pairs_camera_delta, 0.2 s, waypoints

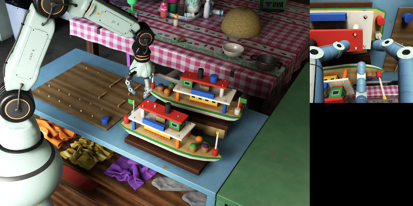R -51 -47 1601, -2 80 60, -45 -55 70, 44, tips 0 -30 146, 26 15 147, -26 15 147. Base. Camera 1124, 3 -82 -57

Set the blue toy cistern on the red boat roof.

position x=-43 y=+2 z=+29 rotation rx=-0.3 ry=-0.2 rz=+0.3 grip=+1 thumb thumb_x=+0 thumb_y=+0 thumb_z=+0 index index_x=+0 index_y=+0 index_z=+0 middle middle_x=+0 middle_y=+0 middle_z=+0 | base forward=+0 left=+0 turn_left=+0.0
